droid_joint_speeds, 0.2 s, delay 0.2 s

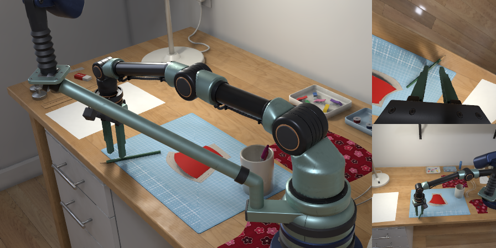R joints -55 80 24 73 79, 345 500 752, 2 4 -100, 40 91 4, 28. Camera -932 16 1578, 85 20 -49, 18 -98 -8

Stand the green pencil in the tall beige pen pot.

[-0.04, -0.06, 0.12, -0.14, 1.09, 0.72]
